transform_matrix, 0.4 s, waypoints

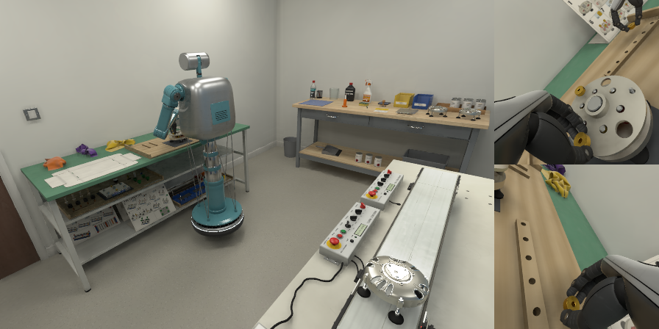R 589 -284 56, 0 0 -100, 77 64 0, 18, tips 15 30 124, 24 63 125, 6 64 125. L 400 62 107, 0 0 -100, -99 13 0, 18, tips 15 -29 124, 24 -61 125, 7 -63 125. Base. Camera -1534 1245 739, 62 -67 -41, -75 -66 -4
right matrix: -0.635 0.772 0.005 0.589 0.772 0.635 -0.002 -0.284 -0.005 0.002 -1.000 0.056; gripper: 0.018; thumb: 0.015 0.030 0.124; index: 0.024 0.063 0.125; middle: 0.006 0.064 0.125
left matrix: -0.132 -0.991 0.004 0.400 -0.991 0.132 -0.002 0.062 0.001 -0.004 -1.000 0.107; gripper: 0.018; thumb: 0.015 -0.029 0.124; index: 0.024 -0.061 0.125; middle: 0.007 -0.063 0.125
base: 0.000 0.000 0.000

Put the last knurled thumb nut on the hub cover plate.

right matrix: -0.831 0.557 0.002 0.558 0.557 0.831 -0.001 -0.245 -0.002 0.000 -1.000 0.069; gripper: 0.003; thumb: 0.016 0.039 0.122; index: 0.023 0.060 0.124; middle: 0.006 0.059 0.123
left matrix: -0.133 -0.991 0.000 0.399 -0.991 0.133 -0.001 0.062 0.001 0.000 -1.000 0.105; gripper: 0.003; thumb: 0.015 -0.039 0.121; index: 0.023 -0.056 0.124; middle: 0.007 -0.059 0.124
